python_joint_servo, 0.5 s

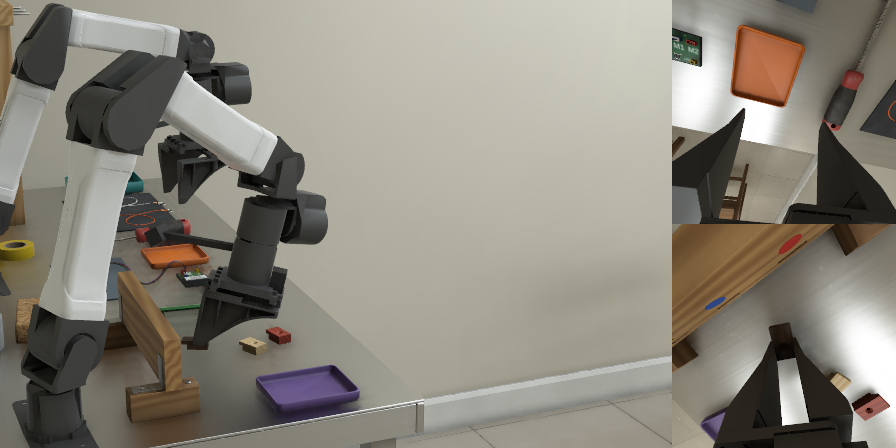R joints 18 17 109 68 84 43, 276 -181 40, -26 3 -97, 42 90 -8, 19. L joints 1 22 80 77 91 3, 392 295 113, 2 2 -100, -3 100 2, 75. Camera -150 -1511 593, 41 87 -28, 91 -43 0
right.servo_j([0.309, 0.290, 1.895, 1.195, 1.462, 0.743])
right.gripper.move(0.019)
left.servo_j([0.020, 0.390, 1.388, 1.349, 1.594, 0.049])
left.gripper.move(0.075)

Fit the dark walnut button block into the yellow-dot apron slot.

right.servo_j([0.214, 0.192, 1.983, 1.200, 1.498, 0.436])
right.gripper.move(0.009)
